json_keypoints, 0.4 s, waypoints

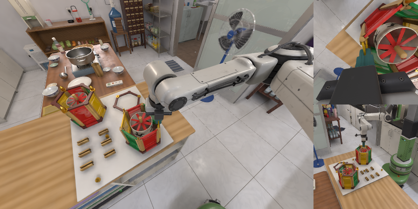R 709 36 1004, 0 0 -100, 48 88 0, 4. Base. Camera 508 158 1405, 54 -31 -78, -49 -87 0
{"arm": {"points": [708.4, 36.6, 1124.0, 703.1, 26.0, 1004.0, 714.6, 46.9, 1004.0]}, "base": [0.0, 0.0, 0.000]}

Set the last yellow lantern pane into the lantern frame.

{"arm": {"points": [708.5, 36.2, 1119.1, 696.5, 13.3, 999.1, 721.5, 58.7, 999.2]}, "base": [-0.2, 0.1, 0.000]}
